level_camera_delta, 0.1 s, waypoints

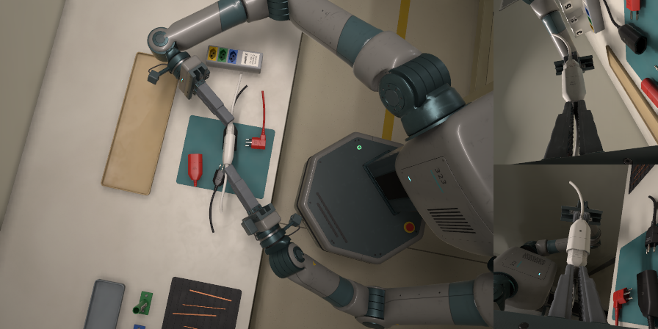R -52 925 253, 65 7 -76, -24 96 -12, 8. L -45 909 115, -55 -5 84, -27 96 -12, 8. Camera 1074, 0 99 14, 100 0 0

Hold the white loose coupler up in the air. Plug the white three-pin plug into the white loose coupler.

R500497483499502500492 L502501510499502499492
